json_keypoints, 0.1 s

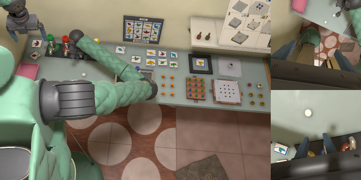R 649 -197 899, 0 0 -100, 17 98 0, 39. L 443 -37 1347, 0 0 -100, 0 -100 0, 110. Camera -303 -366 2200, 47 -10 -88, -11 -99 6
{"right": {"points": [648.7, -197.4, 1018.8, 643.9, -226.5, 898.7, 654.1, -168.5, 898.8]}, "left": {"points": [443.5, -37.1, 1467.1, 443.2, -101.8, 1346.9, 443.2, 28.2, 1347.2]}}

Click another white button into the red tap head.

{"right": {"points": [611.7, -198.6, 989.2, 606.5, -227.8, 869.2, 616.8, -169.3, 869.2]}, "left": {"points": [443.6, -37.2, 1467.1, 443.3, -101.8, 1346.9, 443.4, 28.2, 1347.3]}}
